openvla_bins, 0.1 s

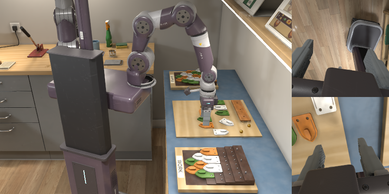R 270 100 1382, 2 88 47, -5 47 -88, 62. L -423 -296 1810, 3 88 48, 92 16 -35, 94. Base. Camera 849, -3 -88 -47

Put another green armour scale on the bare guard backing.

130 120 144 127 129 128 168 128 128 128 128 128 128 255 128 128 128
